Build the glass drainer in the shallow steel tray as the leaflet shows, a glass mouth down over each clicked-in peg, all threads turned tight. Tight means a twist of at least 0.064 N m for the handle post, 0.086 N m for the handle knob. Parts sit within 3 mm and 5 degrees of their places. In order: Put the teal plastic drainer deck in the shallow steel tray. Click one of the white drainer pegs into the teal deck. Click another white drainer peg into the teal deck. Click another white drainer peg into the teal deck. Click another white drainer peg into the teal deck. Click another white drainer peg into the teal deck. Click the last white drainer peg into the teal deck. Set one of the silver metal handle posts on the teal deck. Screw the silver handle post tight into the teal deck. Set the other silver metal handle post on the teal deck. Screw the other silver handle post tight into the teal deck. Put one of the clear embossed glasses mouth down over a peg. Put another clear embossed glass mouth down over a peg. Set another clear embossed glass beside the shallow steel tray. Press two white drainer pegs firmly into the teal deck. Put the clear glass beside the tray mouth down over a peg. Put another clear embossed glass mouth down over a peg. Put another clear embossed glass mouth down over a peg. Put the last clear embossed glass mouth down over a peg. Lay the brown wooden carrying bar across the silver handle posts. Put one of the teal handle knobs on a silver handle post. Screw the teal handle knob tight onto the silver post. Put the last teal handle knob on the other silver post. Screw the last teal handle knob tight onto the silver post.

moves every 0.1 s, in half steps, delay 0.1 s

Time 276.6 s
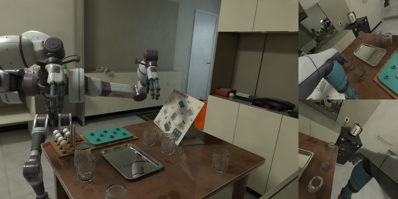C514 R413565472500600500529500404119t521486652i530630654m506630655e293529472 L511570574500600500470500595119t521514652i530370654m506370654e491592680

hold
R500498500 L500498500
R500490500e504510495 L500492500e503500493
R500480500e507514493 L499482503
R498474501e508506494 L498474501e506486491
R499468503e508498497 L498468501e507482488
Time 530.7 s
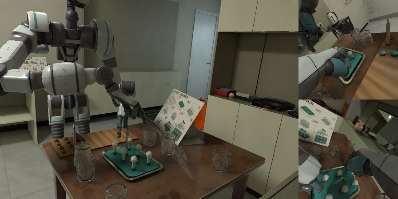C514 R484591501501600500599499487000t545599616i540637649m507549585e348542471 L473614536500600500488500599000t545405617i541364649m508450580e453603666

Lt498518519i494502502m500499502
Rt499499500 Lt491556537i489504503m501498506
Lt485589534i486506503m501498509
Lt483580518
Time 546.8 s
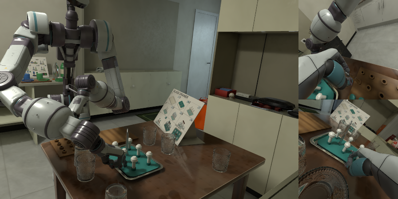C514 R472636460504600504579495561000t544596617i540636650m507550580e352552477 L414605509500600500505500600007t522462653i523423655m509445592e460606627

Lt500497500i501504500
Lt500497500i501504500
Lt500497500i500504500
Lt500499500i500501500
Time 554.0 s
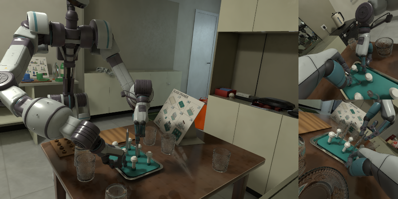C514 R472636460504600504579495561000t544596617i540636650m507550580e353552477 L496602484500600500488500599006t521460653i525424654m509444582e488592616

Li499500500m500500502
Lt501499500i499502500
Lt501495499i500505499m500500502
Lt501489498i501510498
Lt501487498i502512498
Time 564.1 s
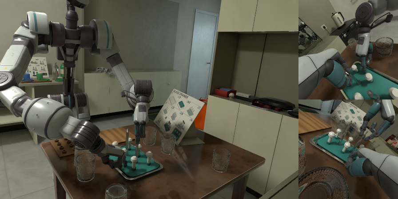C514 R472636460504600504579495561000t544596617i540636650m507550580e352552477 L496603484500600500488500599004t522459652i524425654m509444587e488592616

Lt501488498i501512498
Lt499489498i502511498
L502504499t498490498i502510497
Ri498489503 Lt498489497i503510496
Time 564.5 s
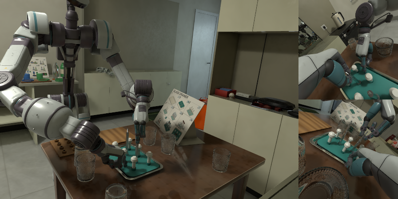C514 R472636460504600504579495561000t544596617i540636650m507550580e353552477 L496602484500600499488500599000t521456653i525429655m509444587e488592616

Lt498489497i503510496
Lt498488497i504511496
Li504512497
Lt499487498i503512497
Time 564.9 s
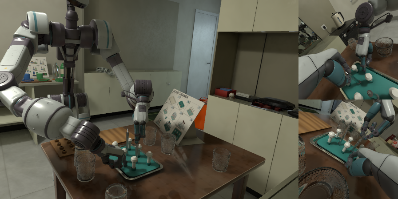C514 R472636460504600504579495561000t544596617i540636649m507550580e353552477 L496602484500600500488500599000t517454653i530430654m509444587e488592616

Li502512497
Ri498489504 Lt501488498i500512496
Lt496498499i503503499
Lt494501500i504500500
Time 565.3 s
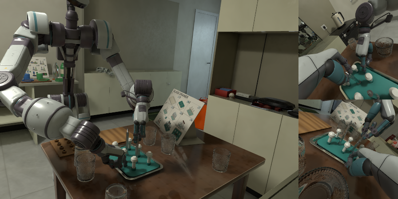C514 R472636460504600504579495561000t544596617i540636649m507550580e353552477 L496602484500600500488500599000t512451653i534433655m509444587e488592616

Lt495502500i504499500
Lt500505500i500496500
Ri498488504 Lt507507500i494493500
Lt512508500i488492500
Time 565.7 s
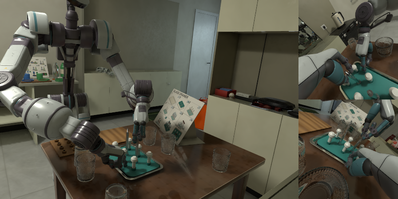C514 R472636460504600504579495561000t544596617i540636649m507550580e352553477 L496603484500600500488500599000t511455653i535429654m509444587e488592616

Lt512506500i489495500
Lt508500499i494501499
Lt504492498i499508498
Ri497488504 Lt502488498i501512498
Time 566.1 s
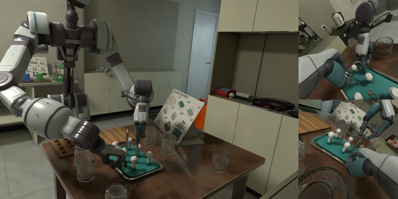C514 R472636460504600504579495561000t544596617i540636650m507550580e352552477 L496603484500600500488500599002t522458652i525427654m509444587e488592616

Lt499489498i501511498
Li501511497
Lt498490498i502511497
Lt498489497i503511496
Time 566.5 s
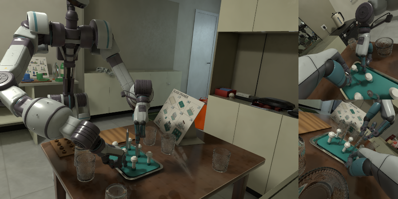C514 R472636460504600504579495561000t544596617i540636650m507550580e353552477 L496602484500600500488500599000t521456653i524429654m509444587e488592616

Lt498489497i505511496
Lt498488497
Lt499487498i504512497
Lt499487498i502512497
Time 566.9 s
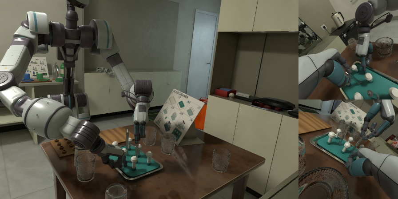C514 R472636460504600504579495561000t544596617i540636650m507550580e353552477 L496603484500600500488500599000t516454653i530430654m509444587e488592616

Li501512497
Lt496497499i502503499
Ri498489504 Lt495500500i504501499
Lt495501500i505500499
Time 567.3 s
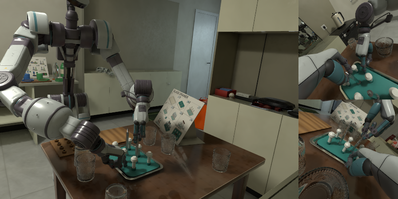C514 R472636460504600504579495561000t544596617i540636650m507550580e353552477 L496603484500600500488500599000t510451653i535432654m509444587e488592616

Lt498504500i502497500
Lt504507500i496494500
Lt510508500i490492500
Lt513507500i488494500
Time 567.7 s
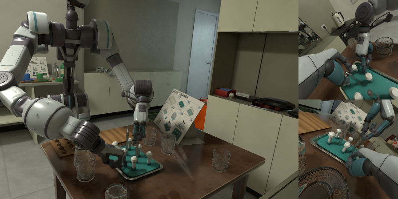C514 R472636460504600504579495561000t544596617i540636650m507550580e352552477 L496603484500600500488500599001t513457653i532427654m509444587e488592616

Ri498489503 Lt510502500i492499500
Lt505495499i496505499
Lt502489498i500511498
Lt501488498i501512498
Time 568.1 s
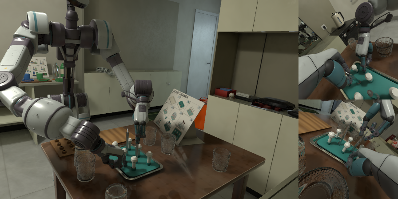C514 R472636460504600504579495561000t544596617i540636650m507550580e353552477 L496603484500600500488500599001t522457652i524427654m509444587e488592616

Lt499490498
Lt498490497i502511497
Li503511496
Lt498489497i504511496
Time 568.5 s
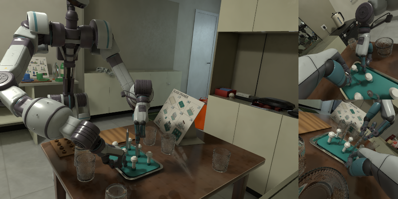C514 R472636460504600504579495561000t544596617i540636649m507550580e353552477 L496603484500600500488500599000t520456653i525429655m509444587e488592616

Lt498488497i504511496
Lt498487498i504511497
Lt499487498i503512497
Lt500487498
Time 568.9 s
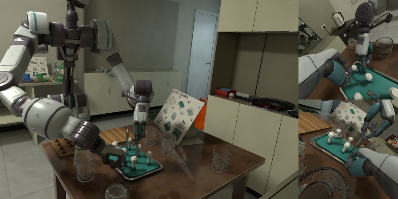C514 R472636460504600504579495561000t544596617i540636649m507550580e353552477 L496602484500600500488500599000t515453653i531430655m509444587e488592616

Li500512497
Lt496499499i503502499
Lt494501499i505500499
Lt496502500i504498499
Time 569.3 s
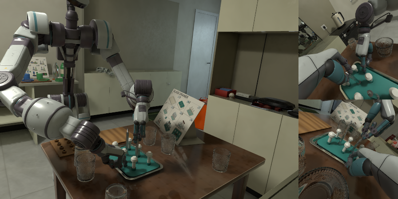C514 R472636460504600504579495561000t544596617i540636649m507550580e353553477 L496603484500600500488500599000t510451652i535432654m509444587e488592616

Lt501506500i499495500
Ri498489504 Lt508508500i493493500
Lt512508500i488493500
Lt511504500i490497500
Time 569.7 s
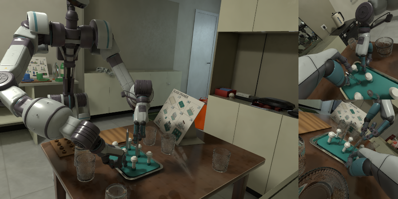C514 R472636460504600504579495561000t544596617i540636650m507550580e352552477 L496603484500600500488500599003t516459653i530425654m509444587e488592616

Lt507498499i494503499
Lt504491498i499509498
Lt502488498i501512498
Lt499490498i502511498
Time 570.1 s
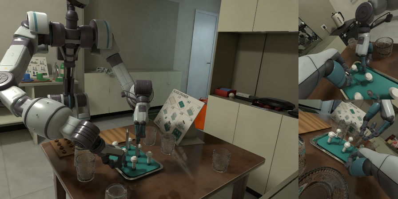C514 R472636460504600504579495561000t544596617i540636650m507550580e352552477 L496603484500600500488500599000t522456652i524428654m509444587e488592616

L501504497
Lt498490497
Lt498489497i503511496
Lt498488498i504511497
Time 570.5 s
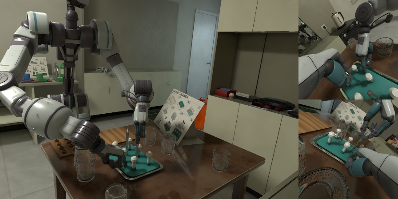C514 R472636460504600504579495561000t544596617i540636650m507550580e353552477 L496603484500600499488500599000t519456652i525429654m509444587e488592616

Lt498487498i504511497
Lt499487498i504512497
Lt500487498
Li501512496
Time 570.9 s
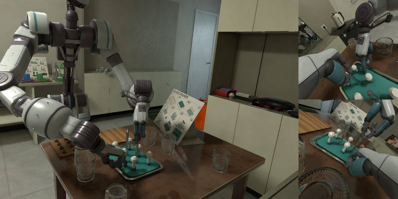C514 R472636460504600504579495561000t544596617i540636650m507550580e353552477 L496602484500600500488500599000t514453653i532432655m509444587e488592616

Lt496498499i502503499
Lt495500499i504500499
Lt495501500i504499500
Lt499504500i501496500
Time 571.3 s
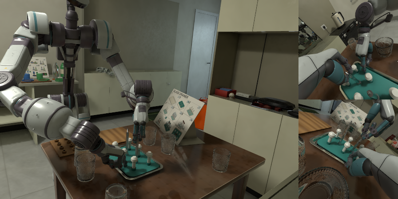C514 R472636460504600504579495561000t544596617i540636650m507550580e352553477 L496603484500600500488500599000t508452652i536433654m509444587e488592616

Ri497488503 Lt505507500i495493500
Lt512508500i490493500
Lt513507500i489494500
Lt509501500i493500500
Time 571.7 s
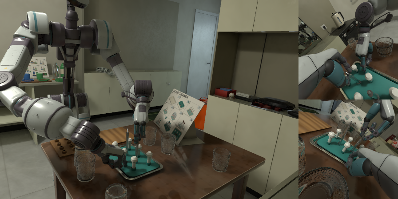C514 R472636460504600504579495561000t544596617i540636649m507550580e353553477 L496603484500600500488500599005t519460653i527425654m509444587e488592616

Lt504494499i497506499
Lt502488498i500512498
Ri498488504 Lt499489497i501512497
hold
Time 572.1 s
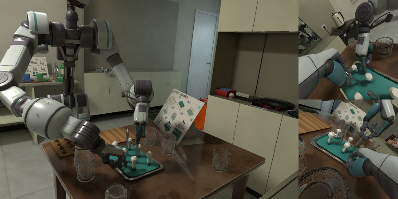C514 R472636460504600504579495561000t544596617i540636649m507550580e353552477 L496603484500600500488500599000t522456653i524428654m509444587e488592616

Lt498490497i502510496
Lt498489498i503510497
Li504511497
Lt498488498i504511497
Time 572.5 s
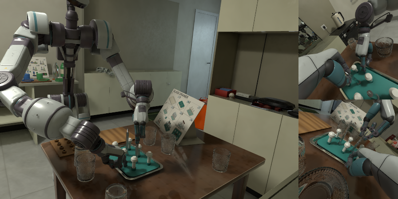C514 R472636460504600504579495561000t544596617i540636649m507550580e353552477 L496603484500600500488500599000t519455653i526429654m509444587e488592616

Ri498488505 Lt499487498i504512497
Lt499487497
Lt500487497i502512496
Ri498489504 Lt496497499i502504499
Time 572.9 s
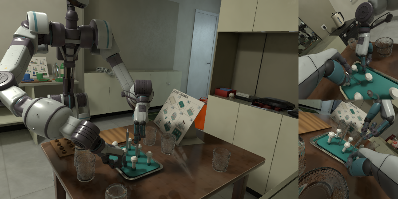C514 R472635460504600504579495561000t544596617i540636650m507550580e353552477 L496603484500600500488500599000t514452653i532432655m509444587e488592616

Ri498490503 Lt495499499i503502499
Lt495501500i505499500
Lt498503500i503498500
Lt503506500i498494500
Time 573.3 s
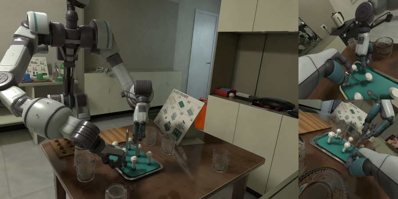C514 R472636460504600504579495561000t544596617i540636650m507550580e352552477 L496603484500600500488500599000t508453653i537432654m509444587e488592616

Ri498489503 Lt509508500i491493500
Lt513507500i488494500
Lt510503500i490498500
Lt506497499i496504499
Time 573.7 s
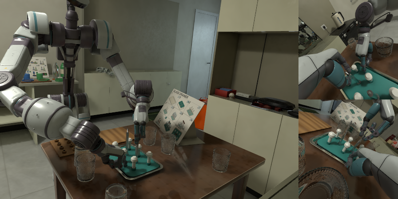C514 R472636460504600504579495561000t544596617i540636650m507550580e353552477 L496603484500600500488500599005t521460653i525425654m509444587e488592616

Lt503490498i500510498
Lt502488498i502512498
Lt499490498i502511497
Lt498490498
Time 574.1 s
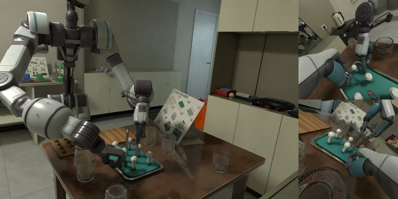C514 R472636460504600504579495561000t544596617i540636650m507550580e353552477 L496603484500600500488500599000t522457653i525429655m509444587e488592616

Lt498489497i502510496
Lt498489497i503510496
Lt499488498i504511497
Lt499488498i504512497
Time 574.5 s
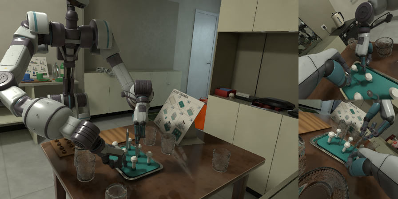C514 R472636460504600504579495561000t544596617i540636649m507550580e353552477 L496603484500600500488500599000t518455653i528429654m509444587e488592616

Ri497489504 Lt499487498i503512497
Li502512497
Lt501488497i501512496
Lt496498499i503502499
